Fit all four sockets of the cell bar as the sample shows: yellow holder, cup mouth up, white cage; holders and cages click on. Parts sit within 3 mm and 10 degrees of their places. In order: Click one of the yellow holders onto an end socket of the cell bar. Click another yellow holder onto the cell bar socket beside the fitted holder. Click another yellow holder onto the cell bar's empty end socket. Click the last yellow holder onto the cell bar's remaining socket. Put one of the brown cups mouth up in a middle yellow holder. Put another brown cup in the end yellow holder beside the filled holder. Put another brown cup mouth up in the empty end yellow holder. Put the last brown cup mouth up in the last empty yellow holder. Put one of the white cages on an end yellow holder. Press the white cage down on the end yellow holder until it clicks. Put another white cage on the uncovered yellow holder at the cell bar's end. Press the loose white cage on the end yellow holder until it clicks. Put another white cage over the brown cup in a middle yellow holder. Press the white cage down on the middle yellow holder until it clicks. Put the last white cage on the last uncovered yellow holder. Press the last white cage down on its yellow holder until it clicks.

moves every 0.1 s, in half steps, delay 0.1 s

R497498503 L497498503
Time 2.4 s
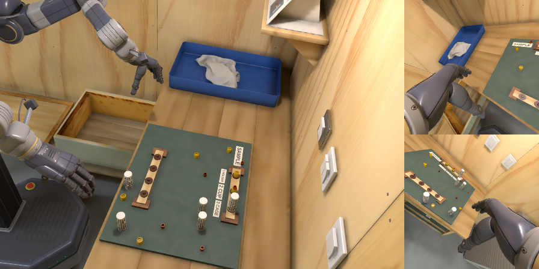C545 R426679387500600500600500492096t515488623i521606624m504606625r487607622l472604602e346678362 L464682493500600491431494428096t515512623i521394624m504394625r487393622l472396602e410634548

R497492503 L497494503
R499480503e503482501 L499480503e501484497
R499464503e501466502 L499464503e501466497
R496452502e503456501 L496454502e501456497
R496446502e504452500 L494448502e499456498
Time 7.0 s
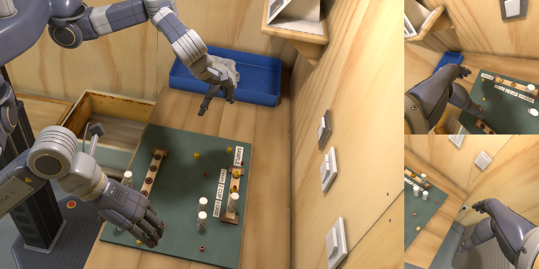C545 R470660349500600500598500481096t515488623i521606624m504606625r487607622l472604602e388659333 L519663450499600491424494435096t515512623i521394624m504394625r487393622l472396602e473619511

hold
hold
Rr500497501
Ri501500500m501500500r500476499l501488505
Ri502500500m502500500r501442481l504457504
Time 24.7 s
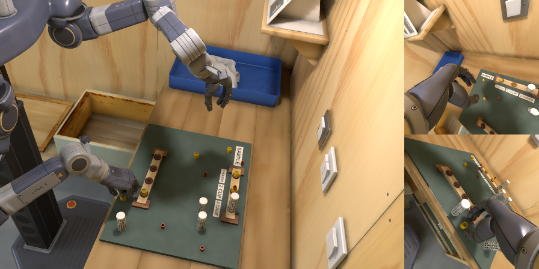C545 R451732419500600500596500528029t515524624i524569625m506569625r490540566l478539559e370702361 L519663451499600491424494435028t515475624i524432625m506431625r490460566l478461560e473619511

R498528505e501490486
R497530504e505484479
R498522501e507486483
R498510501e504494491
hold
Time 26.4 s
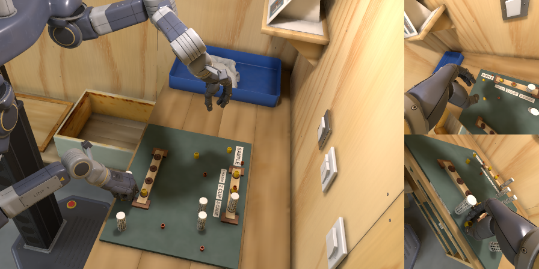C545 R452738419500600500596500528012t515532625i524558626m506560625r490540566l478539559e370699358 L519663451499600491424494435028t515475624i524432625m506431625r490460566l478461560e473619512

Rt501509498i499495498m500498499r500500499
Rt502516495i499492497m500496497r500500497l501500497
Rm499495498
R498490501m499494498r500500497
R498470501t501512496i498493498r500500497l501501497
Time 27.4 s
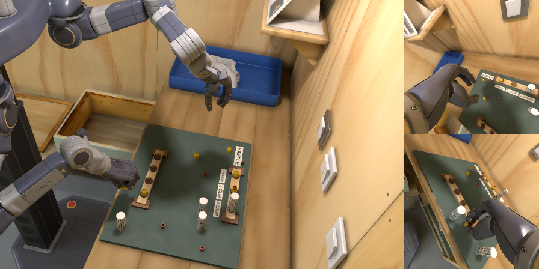C545 R453722420500600500591500541008t515535624i524556626m506559625r490540559l479540553e377699356 L519663451499600491424494435028t515475624i524432625m506431625r490460566l478461560e473619512

R527464524500470500500m500492496l500501498
R528478526500474500500t502515495
R525488525500478500500t502516495r499501499
R520496521502482499500l500501499
R513500516502488499500r499502499
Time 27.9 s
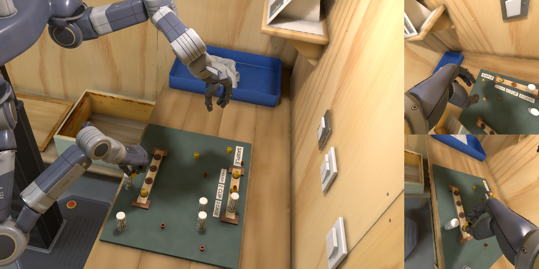C545 R460714427499600500577500563008t515534624i524556626m507559625r490541557l479541551e396695354 L519663451499600491424494435028t515475624i524432625m506431625r490460566l478461560e473619512

R514502513499488498500
R519506519499482498500
R527514524500476500500
R531526529500472500500
R529540528502470499500t503517494i498492497m499491496
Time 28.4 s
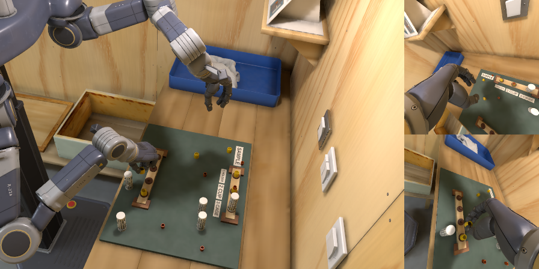C545 R466717432500600500564500576008t515535624i524556626m507559625r490543556l478542551e404693355 L519663451499600491424494435028t515475624i524432625m506431625r490460566l478461560e473619512

R519552519502472499500t503518494i498491497
R508552511500480500500
R500542504
R498526501
hold
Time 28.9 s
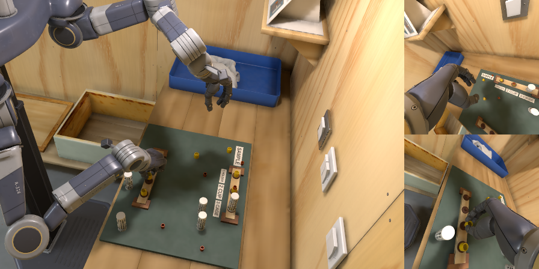C545 R470730435499600500550500587007t515535624i525555626m506560625r490543556l478542551e407694358 L519663451499600491424494435028t515475624i524432625m506431625r490460566l478461560e473619512

hold
hold
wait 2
R496502502
R496506502
R497508504
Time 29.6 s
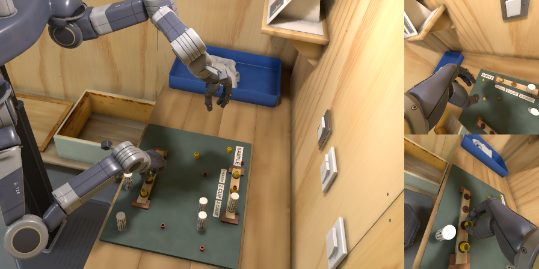C545 R470731435500600500550500587007t515535624i525555626m506560625r490543556l478542551e406695358 L519663451499600491424494435028t515475624i524432625m506431625r490460566l478461560e473619512

R497506504
hold
hold
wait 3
R497504499t503524490i496488495m500487494
R497508499t503526489i496487494m499486493
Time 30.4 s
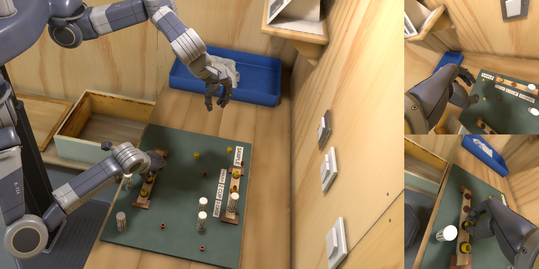C545 R470732436500600500550500587007t515535624i525555626m506559625r490543556l478542551e406696358 L519663451499600491424494435028t515475624i524432625m506431625r490460566l478461560e473619512

R497514499t503527488i496485493m499484492
R497522499i497485494
R498528496
R499532494
R500530496t503528488m500486494
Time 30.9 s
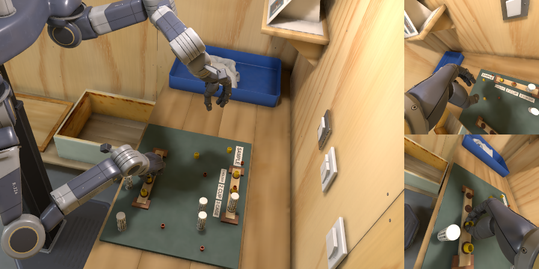C545 R470734436500600501550499587007t516535624i523554625m505559624r490543556l478542551e404697359 L518662451499600491424494435028t515475624i524432625m506431625r490460566l478461560e473619512

R499530494e496502500
R499530494e497502499
R500528496496500502500e498504501
R500522496
R501516497
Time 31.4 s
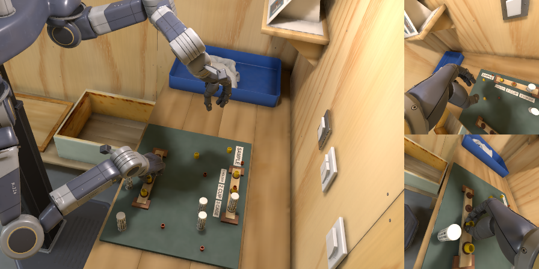C545 R470734436501600501550498587007t516535624i523554625m505559624r490543556l478542551e404697359 L518663451499600491424494435028t515475624i524432625m506431625r490460566l478461560e473620511

R502512499
R502508499
R502506499
hold
hold
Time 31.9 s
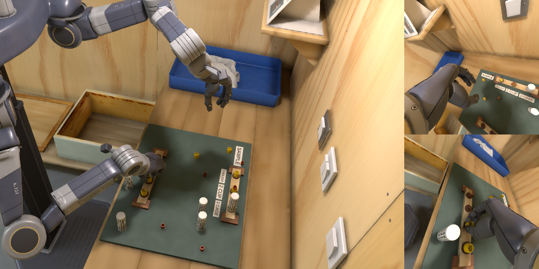C545 R470734436500600501550500587007t516535624i523554625m505559625r490543556l478542551e405696358 L519663451499600491424494435028t515475624i524432625m506431625r490460566l478461560e473620511

R498500501500500500500
hold
hold
hold
R498498501
hold
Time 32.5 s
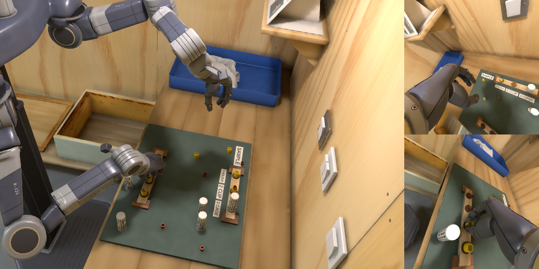C545 R470734436500600501550499587006t515535624i523554625m505559625r490543556l478542551e405696358 L519663451499600491424494435028t515475624i524432625m506431625r490460566l478461560e473619511

Rm500485493
hold
hold
R498500501
Rt502526489i498490495m502484492
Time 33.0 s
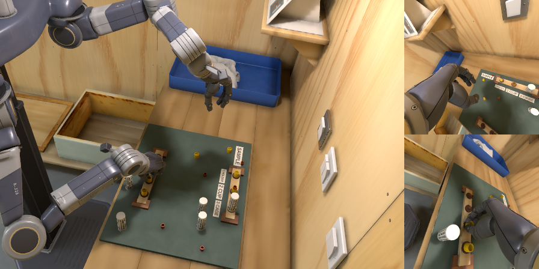C545 R470733436500600501550499587004t516537624i523551625m504560625r490543556l478542551e405696358 L519663451499600491424494435028t515475624i524432625m506431625r490460566l478461560e473619512

Rt499523490m502483491
hold
R500504500t498513495i499498499m499489495 L500504504500502500500
R502510499t499502499i500502501m498497499 L506516511500510500500
R502514499t499498499i500504501m497501500 L514530517500518500500
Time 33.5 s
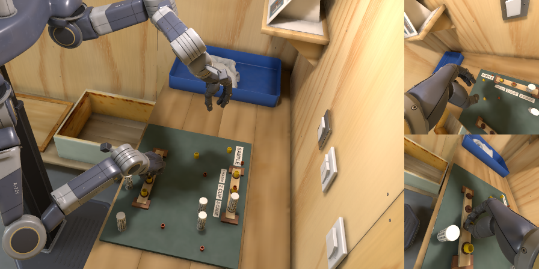C545 R470733436500600501550499587001t519538624i523548623m508560625r490543556l478542551e405696358 L519663451499600491423494436028t515475624i524432625m506431625r490460566l478461560e473620512

R504512498t500497499i501505501m498503500 L520542524501526497500
R504502498t500497499i500506500m499504500 L524548528501530497500
R504480498t499495500i501512501m500506500r500499501l500499501 L524548528502534499500
R502454492497504499500t497489501i502520502m500509500r500499502l501497503 L521544527501536497500e495522550
R495428482495510496500t497491501i501520502m501505500r500498506l500499504 L519540526501536497500e493520549
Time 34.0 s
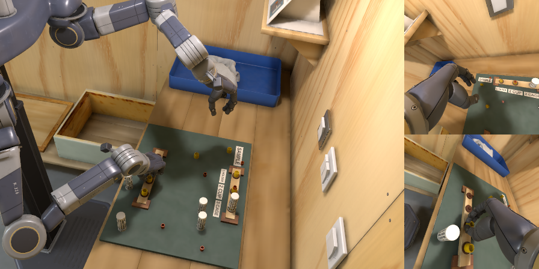C545 R470732436500600501550500587011t519533623i523555623m505565625r490543556l478541551e405696358 L525674458498600493410495457028t515475624i524432625m506431625r490460566l478461560e473626524

R490420465492518493500i500509501m501502500r500499504l500499503 L516538525501536497500e492526545
R487430441488526491500t498499501i499500501m501499500l500500506 L514538522499536498500e492528543
R484448424488530491500i500497500r500498503 L516538521499536498500
R484466420488532491500i500498500r500498503l501500504 L519536522501536497500
R487478421487532489500r500499503 L517536523501536497500
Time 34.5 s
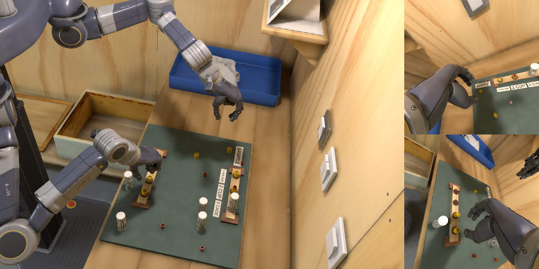C545 R468714423506599492566502575030t515525625i524569626m506569625r490540561l478539558e402690352 L530686464497600494400497491028t515475624i524432625m506431625r490460566l478461560e471633537

R487482421487532489500 L516536521501534497500
R486482419487532489500r500501502e448494483 L516536521501534497500
R486482415487530489500e446490484 L516536521501536497500e489528522
R485482413486528491500e445492491 L516536521501536497500
R486482415489526492500e445494495 L516538521501536497500
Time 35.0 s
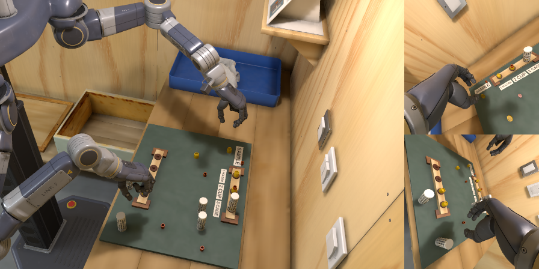C545 R465708399513597477586501551029t515525625i524569625m506569625r490540565l479539559e386690347 L535696470498600496403499526028t515475624i524432625m506431625r490460566l478461560e467642545

R488484427492520493500 L513542520502536499500
R492488447 L512542518502536499500
R495492469 L514544517501536497500
R497498486 L511548517501536497500
L510550515501536497500
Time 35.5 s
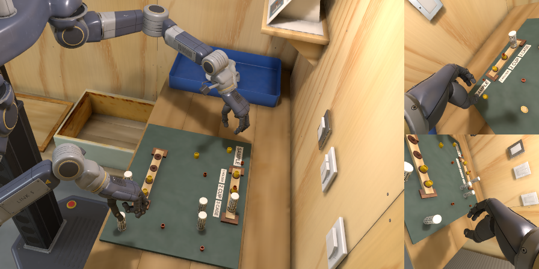C545 R463705381513594470592500539029t515525625i524569625m506569625r490540566l479539559e374688346 L540708475498600498418499557028t515475624i524432625m506431625r490460566l478461560e465652548

L507554512501536497500
L505560509501536497500
L503562505501534497500e504538470
L499556503503526496500
L499544503
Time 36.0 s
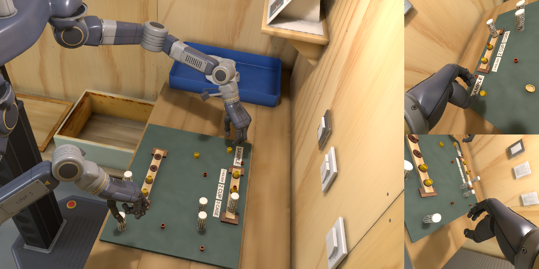C545 R463705381513594470592500539029t515525625i524569625m506569625r490540566l479539559e373688346 L543725478499600499441500581028t515475624i524432625m506431625r490460566l478461560e465665543

L496530502500504500500
L496512502
hold
hold
hold
hold
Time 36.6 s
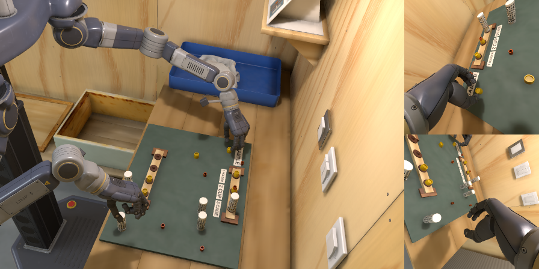C545 R463705381513594470592500539029t515525625i524569625m506569625r490540566l479539559e373688346 L543732478500600500446500584028t515475624i524432625m506431625r490460566l478461560e465669540

hold
hold
L497498499
L499498498
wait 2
L496516502
L496532502
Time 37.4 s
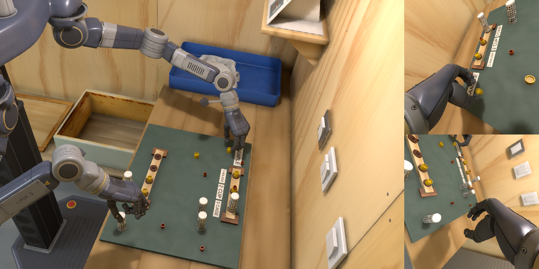C545 R463705381513594470592500539029t515525625i524569625m506569625r490540566l479539559e373688346 L543732478500600500446500584028t515475624i524432625m506431625r490460566l478461560e465669540

L497530499501500497500
L498520501
L496510502
hold
L497498499
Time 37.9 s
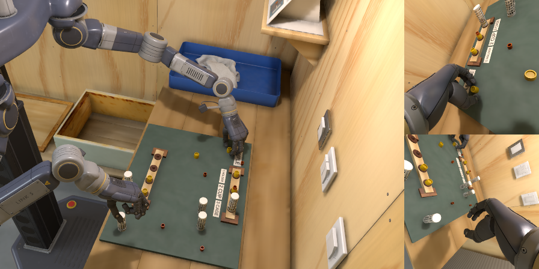C545 R463705381513594470592500539029t515525625i524569625m506569625r490540566l479539559e373688346 L543738478501600500446500584028t515475624i524432625m506431625r490460566l478461560e464673538

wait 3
Lt500495500i500504500m500504500
hold
Li500505500m500504500
Lt500496500i500505500m500504500
Li500505500m500504500
Lt500497500i500505500m500504500
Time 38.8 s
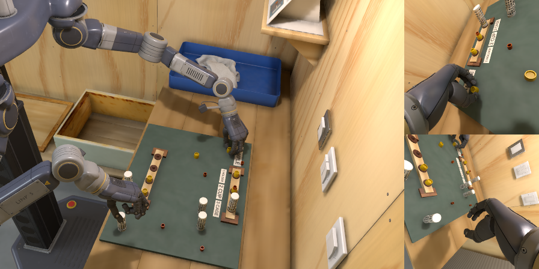C545 R463705381513594470592500539029t515525625i524569625m506569625r490540566l479539559e373688346 L543738478501600500446500584018t515469624i524437625m506436625r490460566l478461560e464673538

Lt500497500i500505500m500505500
Lt500499500i500505500m500505500
Li500501500m501500500
Lt501492498i499503499m500502499r500500499l501500499
Lt502484495i498505497m500504497r500500497l501500497
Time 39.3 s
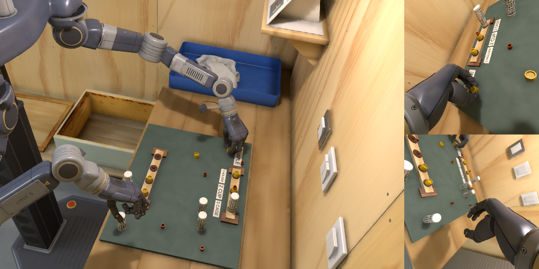C545 R463705381513594470592500539029t515525625i524569625m506569625r490540566l479539559e373688346 L543738478501600500446500584012t515469625i524442626m506441626r490460566l478461560e464673538

Lt502481493i498508496m499508496
L498488501i498509497r500500497
L498470501i498510497m499508497r500500497l501500498
L486452499t501484495l501500498e502472521
L462442493500502500500t501485495i498511496r500500497l500500498
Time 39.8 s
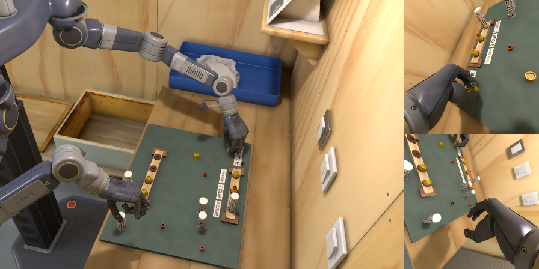C545 R463705381513594470592500539029t515525625i524569625m506569625r490540566l479539559e373688346 L543735478501600500446500584008t516464623i524441626m506441625r490460562l479461557e464671539

L437446489500506500500m500509496r500500497l500500498
R496498502 L416462484501510502500
L405476481501512502500r500499497l500499498e474490544
L402488478500512500500e474494539
L399492477498514501500e473498535
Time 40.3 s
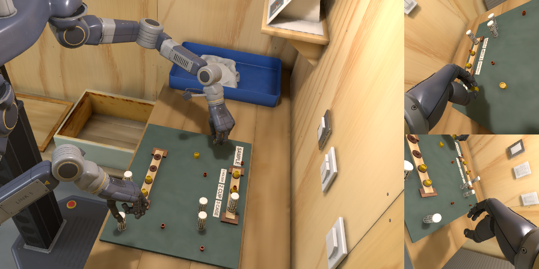C545 R463705381513594470592500539029t515525625i524569625m506569625r490540566l479539559e373688346 L525724474501600501452500588008t515465624i524443625m505441625r490460559l479460553e459666552

L399494477498514501500i498509497r499499499l500499498e475500529
L400494479500514500500e478500523
L399494477501514502500e481500519
L399496477499514503500t500484494r500498499e483500516
L400502479498512501500
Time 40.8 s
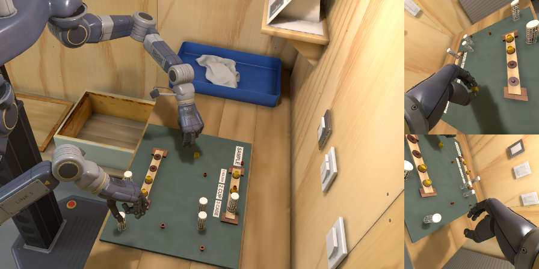C545 R463705381513594470592500539029t515525625i524569625m506569625r490540566l479539559e374688346 L497722468501600500464500593008t516465624i523442625m505441625r490459557l478459551e452665561

L413512481500510500500
L431526485501508502500
L454534491
L479534495500502500500
L496524500
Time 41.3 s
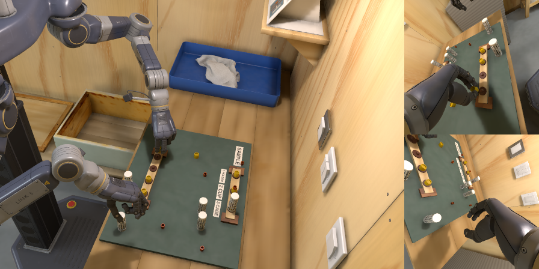C545 R463705381513594470592500539029t515525625i524569625m506569625r490540566l479539559e374688346 L476727463500600500472500596008t515465624i523442625m505441625r490457556l478459551e447669563

hold
hold
hold
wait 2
L496504500t499485494
L495508498e504498498
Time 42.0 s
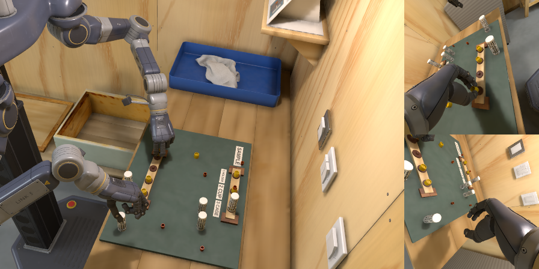C545 R463705381513594470592500539029t515525625i524569625m506569625r490540566l479539559e374688346 L476730463500600500472500596008t515465624i523442625m505441625r490457556l478459551e447671562

L496508497
L497506499
hold
hold
Lt502484495
